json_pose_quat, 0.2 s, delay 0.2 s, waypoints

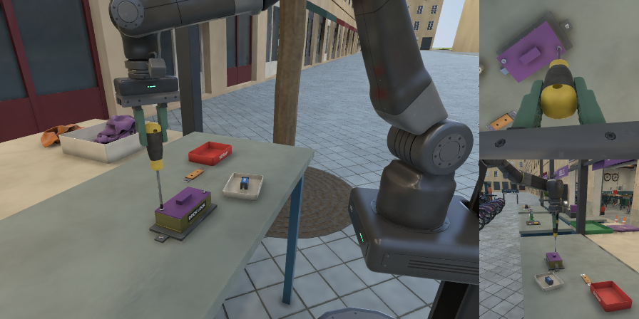R 636 127 225, 0 0 -100, 70 71 0, 31. Base. Camera 364 643 404, 16 -91 -38, -99 -17 0
{"arm": {"position": [0.636, 0.127, 0.225], "rotation": [0.003, 0.379, 0.925, -0.001], "gripper": 0.031}, "base": [0.000, 0.000, 0.000]}

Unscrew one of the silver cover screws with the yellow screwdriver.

{"arm": {"position": [0.636, 0.128, 0.223], "rotation": [0.002, -0.065, 0.998, 0.000], "gripper": 0.000}, "base": [0.000, 0.000, -0.001]}
